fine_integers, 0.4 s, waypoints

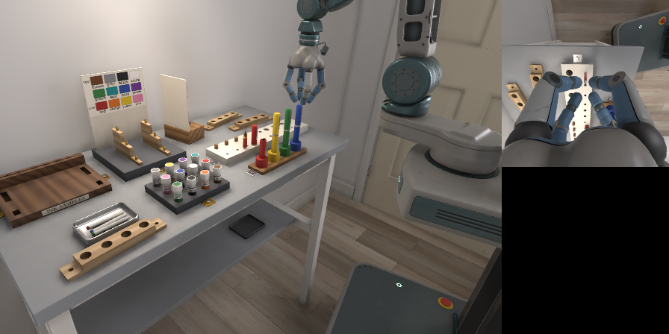R 515 -114 114, 0 0 -100, -52 85 0, 24, tips 0 -21 158, 22 0 158, 0 22 158, -22 0 157. Base. Camera 173 850 408, 41 -77 -48, -87 -49 4
51485,-11441,11372,-8510,30194,30,2399,0,-2133,15758,2159,0,15756,0,2165,15768,-2198,0,15696,0,0,0

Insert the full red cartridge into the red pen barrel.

51476,-11432,7946,-8506,30193,29,2430,0,-2205,15759,2184,0,15760,0,2159,15772,-2188,0,15699,6,1,-2
